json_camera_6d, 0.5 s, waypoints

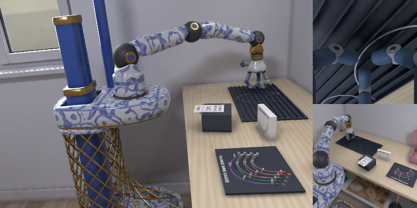R 519 -82 1435, 14 93 33, 99 -16 3, 20, tips 0 -18 133, 16 9 132, -16 9 133. Base. Camera 480, -10 -94 -33
{"arm": {"position": [0.519, -0.082, 1.435], "rotation": [-0.076, -0.322, 0.944, 0.987, -0.156, 0.026], "gripper": 0.020, "thumb": [0.000, -0.018, 0.133], "index": [0.016, 0.009, 0.132], "middle": [-0.016, 0.009, 0.133]}, "base": [0.000, 0.000, 0.000]}

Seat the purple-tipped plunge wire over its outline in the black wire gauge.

{"arm": {"position": [0.523, -0.073, 1.438], "rotation": [-0.075, -0.323, 0.943, 0.987, -0.158, 0.025], "gripper": 0.021, "thumb": [0.000, -0.018, 0.133], "index": [0.015, 0.009, 0.133], "middle": [-0.016, 0.009, 0.133]}, "base": [0.000, 0.000, 0.000]}
